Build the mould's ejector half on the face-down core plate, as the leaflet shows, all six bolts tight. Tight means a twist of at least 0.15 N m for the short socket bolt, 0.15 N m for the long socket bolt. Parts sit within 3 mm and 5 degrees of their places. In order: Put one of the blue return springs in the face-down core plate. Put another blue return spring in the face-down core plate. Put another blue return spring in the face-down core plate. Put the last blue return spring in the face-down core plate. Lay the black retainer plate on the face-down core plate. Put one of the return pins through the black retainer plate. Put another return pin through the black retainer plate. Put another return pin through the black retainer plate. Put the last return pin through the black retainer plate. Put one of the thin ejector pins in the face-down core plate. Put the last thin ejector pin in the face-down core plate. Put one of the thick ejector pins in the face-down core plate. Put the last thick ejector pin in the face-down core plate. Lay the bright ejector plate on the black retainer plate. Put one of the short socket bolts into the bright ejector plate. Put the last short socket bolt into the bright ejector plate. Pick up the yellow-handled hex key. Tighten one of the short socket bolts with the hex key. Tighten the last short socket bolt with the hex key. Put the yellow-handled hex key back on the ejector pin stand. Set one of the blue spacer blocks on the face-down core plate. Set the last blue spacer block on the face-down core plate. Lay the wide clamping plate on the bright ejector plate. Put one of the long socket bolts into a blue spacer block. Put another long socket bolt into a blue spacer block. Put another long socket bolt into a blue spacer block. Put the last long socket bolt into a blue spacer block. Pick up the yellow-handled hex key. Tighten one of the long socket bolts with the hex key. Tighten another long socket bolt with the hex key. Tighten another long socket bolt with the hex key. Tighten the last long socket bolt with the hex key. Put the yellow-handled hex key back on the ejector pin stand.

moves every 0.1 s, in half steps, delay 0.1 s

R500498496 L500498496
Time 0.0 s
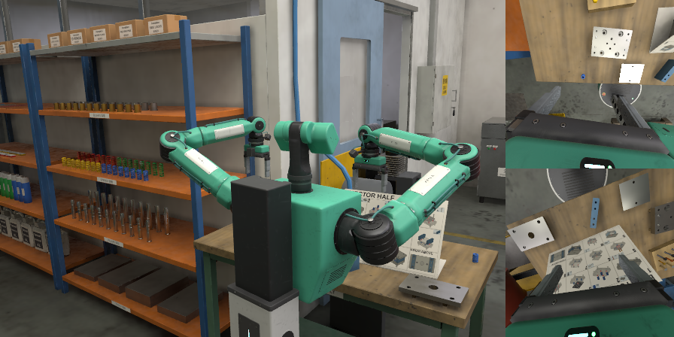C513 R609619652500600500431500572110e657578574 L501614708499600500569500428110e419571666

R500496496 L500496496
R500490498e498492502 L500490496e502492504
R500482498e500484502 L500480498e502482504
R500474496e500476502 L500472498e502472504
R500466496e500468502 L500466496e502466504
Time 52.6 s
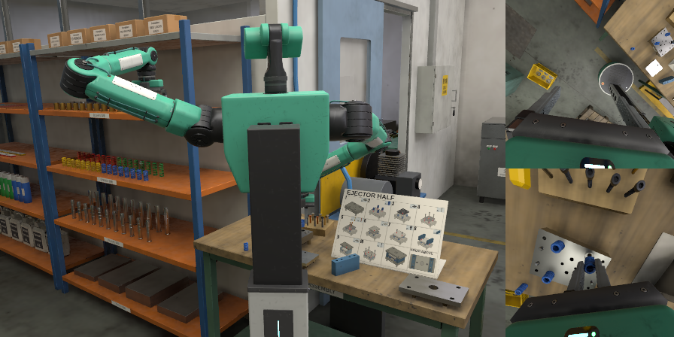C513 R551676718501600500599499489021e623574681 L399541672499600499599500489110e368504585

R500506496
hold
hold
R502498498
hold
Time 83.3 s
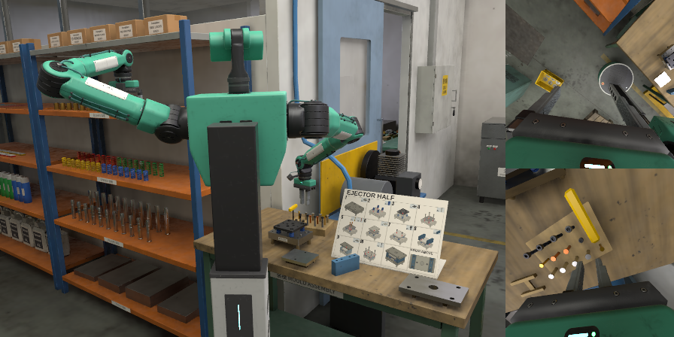C513 R562672774500600500434500575023e600567704 L369541697499600499599500489110e338504611

R502526496
R502514496
R502508498
hold
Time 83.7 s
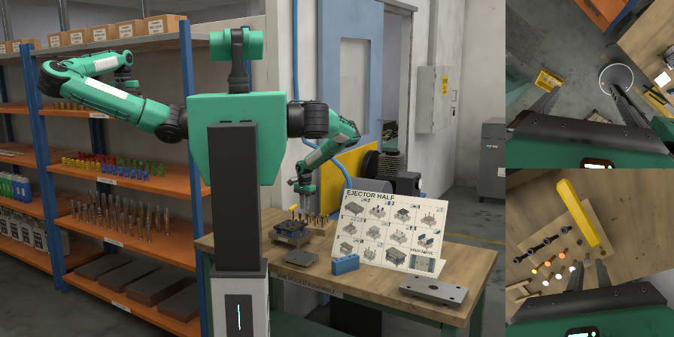C513 R562677774500600500434500575023e598571704 L369541697500600499599500489110e338504611

hold
hold
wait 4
R507508493
R511516489
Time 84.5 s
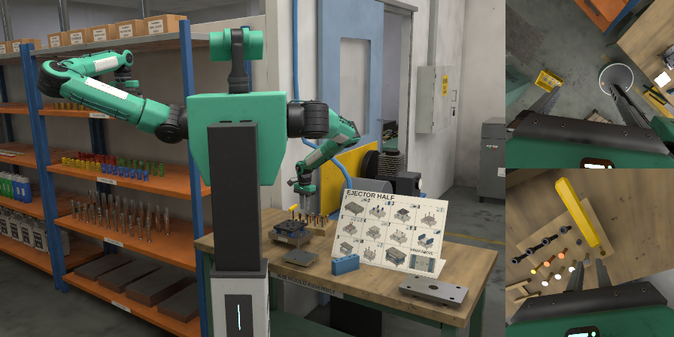C513 R562677774500600500434500575023e597572704 L369541697499600499599500489110e338504611

R509520491
R504518496500500500500
hold
R500502498
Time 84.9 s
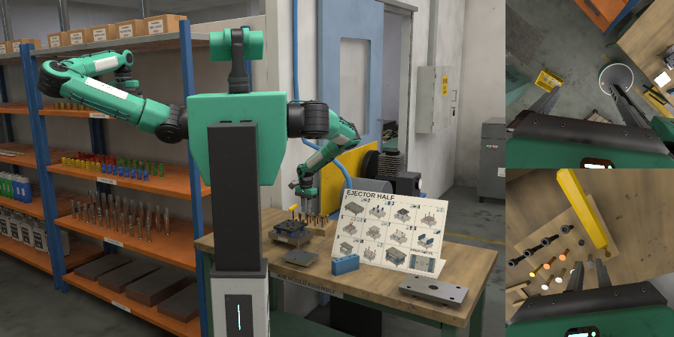C513 R563681773500600500434500575023e597574703 L369541697499600499599500489110e338504611

hold
R502498498500500500477
hold
hold
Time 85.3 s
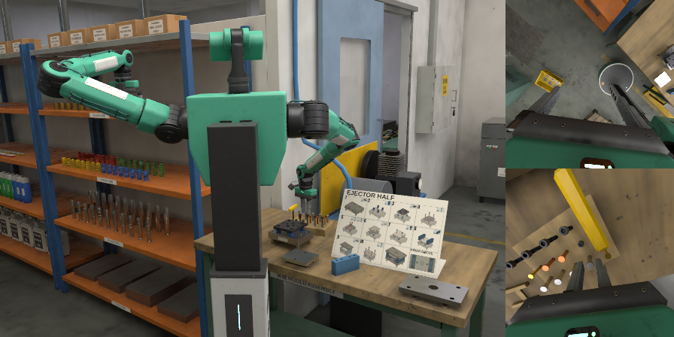C513 R563682773501600500434500575014e597575703 L369541697500600499599500489110e338504611

hold
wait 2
R502484498
R502470498
R502462498
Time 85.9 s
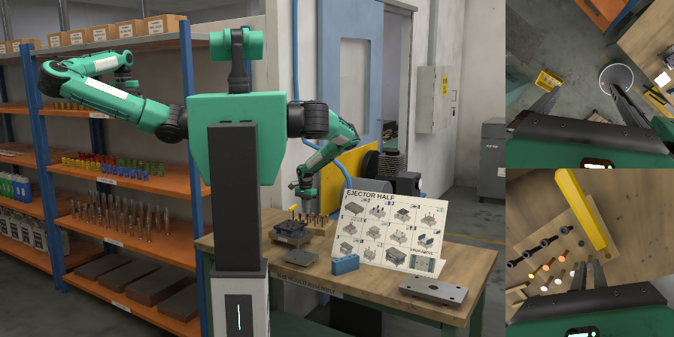C513 R563681773501600500434501575014e597574703 L369541697500600499599500489110e338504611

R502456496
R502440496
R499426492
R485428472
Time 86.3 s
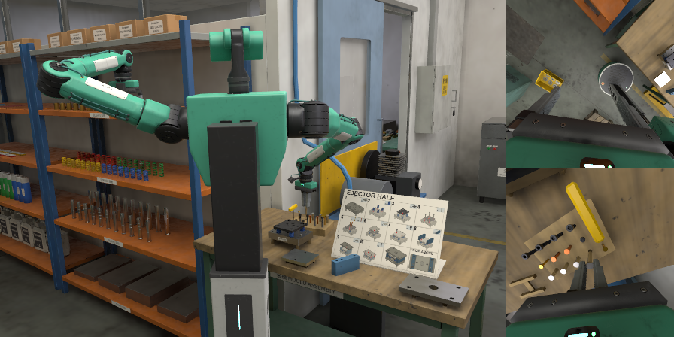C513 R563671773501600500434500575014e601567703 L369541697499600499599500489110e338504611

R470444447
R457466426e525466489
R445482412e517474492
R441490404e513482492
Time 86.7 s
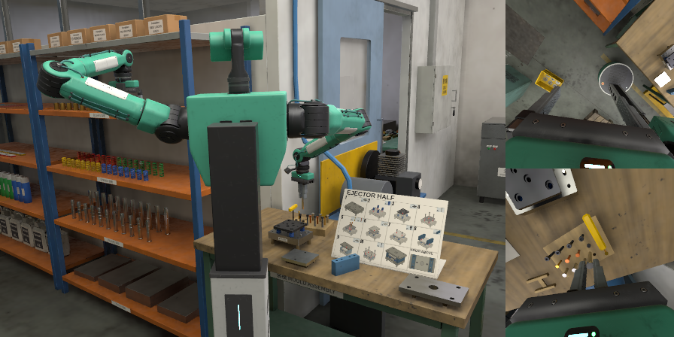C513 R557659764501600501434500575014e608558700 L369541697499600499599500489110e338504611

R441492404
R443492406
R443492404
R443490406
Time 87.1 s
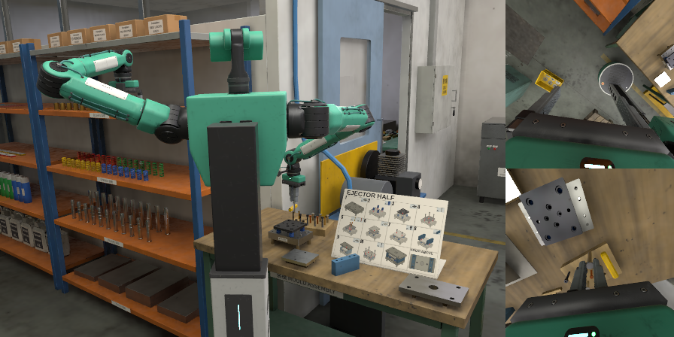C513 R543657743501600500434500575014e611555699 L369541697500600499599500489110e338504611

R443490408
R448492415e483502512
R455494427e480500514
R463500440
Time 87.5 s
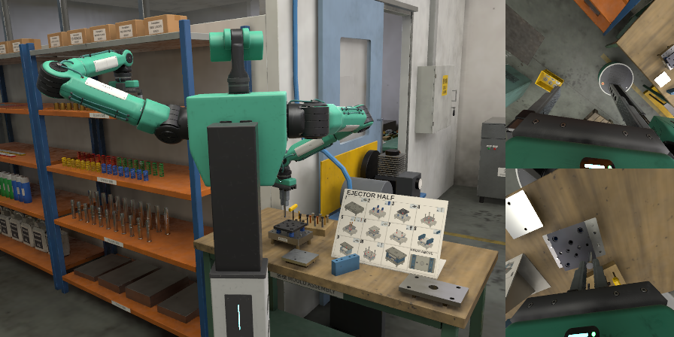C513 R530655722500600501434500575014e608555701 L369541697499600499599500489110e338504611

R472508451
R484514470
R494516485
R500512496
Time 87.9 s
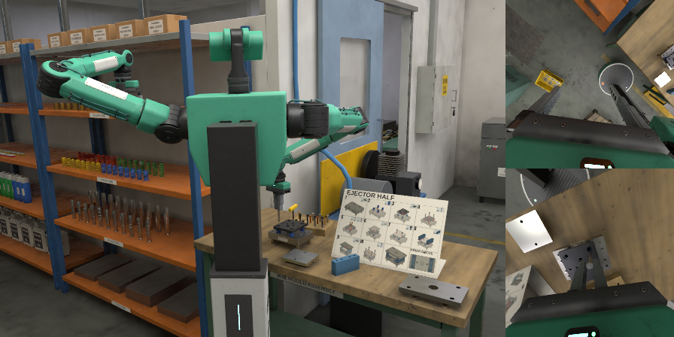C513 R524657714501600500434500575014e605558702 L369541697500600499599500489110e338504611

R502506498
R502502498
hold
hold
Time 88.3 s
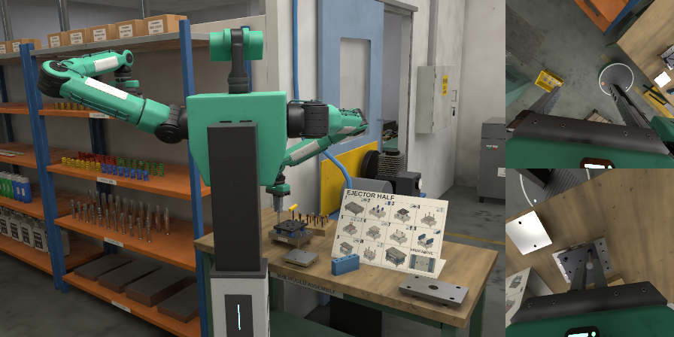C513 R524659714500600500434500575014e605559703 L369541697499600499599500489110e338504611

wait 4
R502500498
R500504498500502498500
R500508498
R500510498
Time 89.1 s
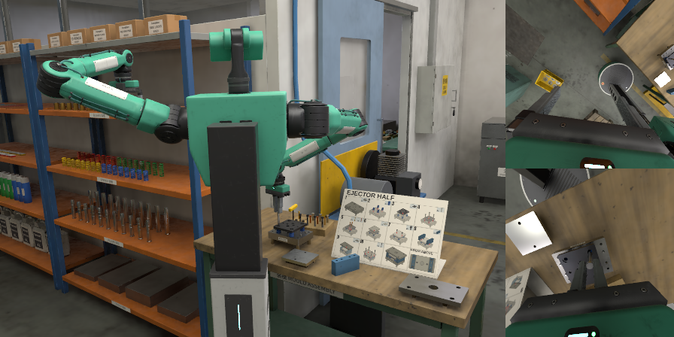C513 R524660714501600500434501575014e604560703 L369541697499600499599500489110e338504611

R502510498
R502508498
R502508498
R502508498
